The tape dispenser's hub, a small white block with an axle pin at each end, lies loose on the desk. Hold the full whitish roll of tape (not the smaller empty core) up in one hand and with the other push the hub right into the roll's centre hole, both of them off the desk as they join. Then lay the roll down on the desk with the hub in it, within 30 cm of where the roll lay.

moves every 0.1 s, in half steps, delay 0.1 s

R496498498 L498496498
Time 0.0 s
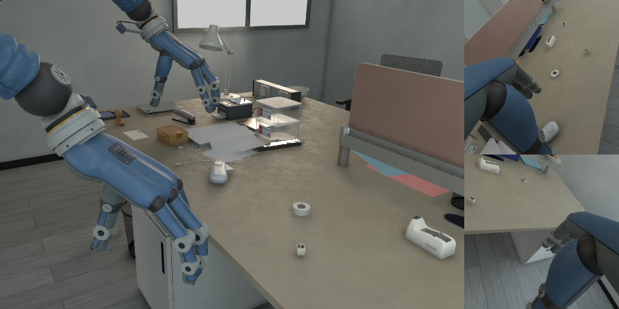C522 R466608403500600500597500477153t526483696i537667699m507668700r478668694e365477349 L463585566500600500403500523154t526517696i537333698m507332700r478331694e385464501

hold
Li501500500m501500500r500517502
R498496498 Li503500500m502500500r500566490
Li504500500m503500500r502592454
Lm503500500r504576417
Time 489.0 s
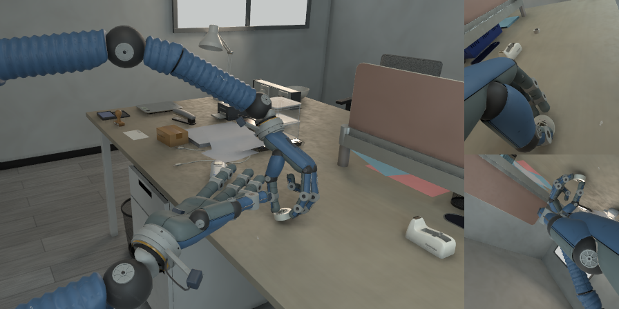C522 R500575442528414544543552574045t592665619i546729654m507744663r470726662e364629347 L542647515487596474409499541032t527454698i541397699m511396699r482435606e428537530

Lr500500503
L494506498
Lt499503501m500499500
Lt498502501
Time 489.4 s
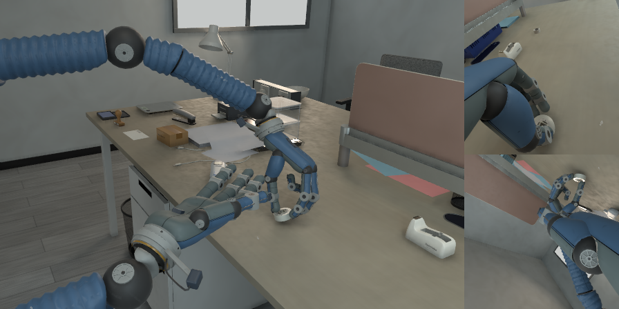C522 R500575442528414544543552574045t592665619i546729654m507744663r470726662e364629347 L542648515487596474409499541032t527454698i541397699m512396699r482435606e428538530

hold
Lm499500500
Lt500499500
Lt500498500
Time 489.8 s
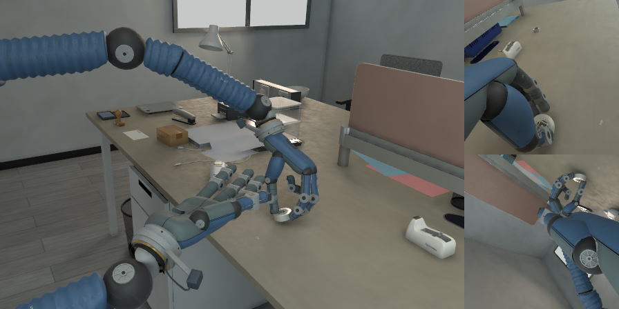C522 R500575442528414544543552574045t592665619i546729654m507744663r470726662e364629347 L542648515487596474409499541035t526457699i541396699m511395699r482435607e428538530

Lm500501501
Lt499500499i500497500m500498500
L498498498t499501499m500498500
Lt499503499i500496500m500495500
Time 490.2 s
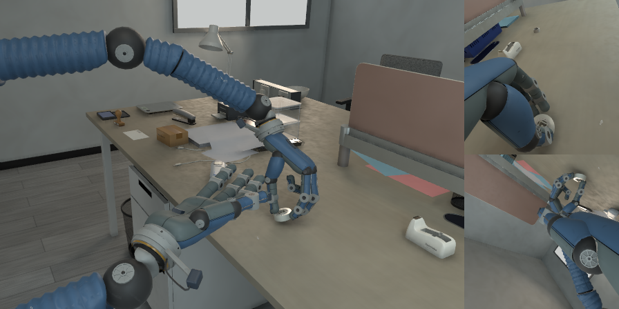C522 R500575442528414544543552574045t592665619i546729654m507744663r470726662e364629347 L542648515487596474409499541036t526456698i541395699m511394700r482435607e428538530

L500498496t500504500
L500498496t500506500i500496500m500496500
L500498496
L500498496t499507500i500496500m500497499
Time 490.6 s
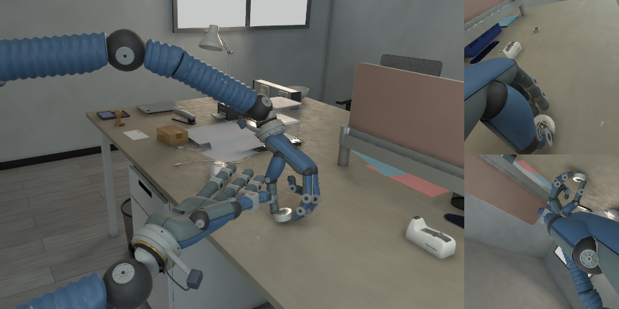C522 R500575442528414544543552574045t592665619i546729654m507744663r470726662e364629347 L543649514487596474409499541045t527460697i541390699m511389700r482435607e428539530

L500496496t499506501m500498500
L500496496t499508500i500496500m500496500
hold
L498498496t500505500
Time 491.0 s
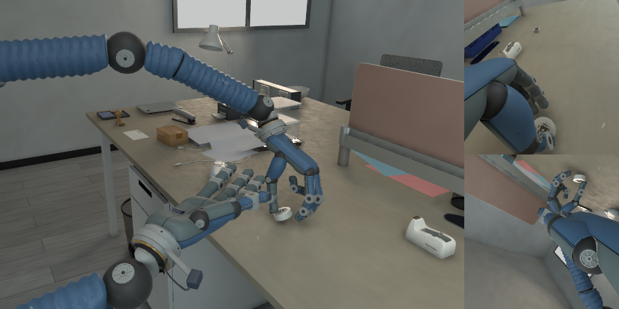C522 R500575442528414544543552574045t592665619i546729654m507744663r470726662e364629347 L544649514487596474409498541056t526468698i541386699m511386699r482435607e428541529

Lt500502500
Lt500500501
Lt500499500
Lt500498500
